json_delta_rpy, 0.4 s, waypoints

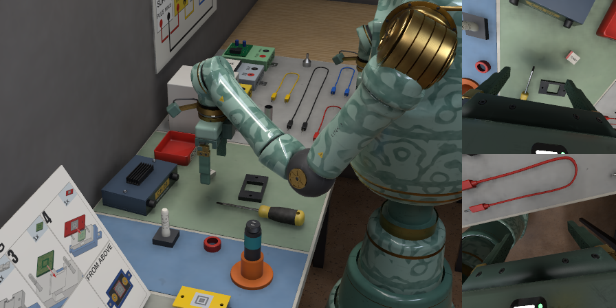R 148 -368 44, 0 0 -100, 0 -100 0, 110. L 430 84 99, 0 0 -100, 0 -100 0, 110. Base. Camera 56 1288 900, 23 -82 -52, -96 -27 1

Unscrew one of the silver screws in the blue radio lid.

{"right": {"position": {"x": -0.3, "y": 0.4, "z": -52.5}}, "left": {"position": {"x": 0.9, "y": -0.2, "z": -51.4}, "rotation": {"roll": -0.1, "pitch": 0.0, "yaw": 0.0}}, "base": {"forward": 0.0, "left": -0.1, "turn_left": 0.0}}
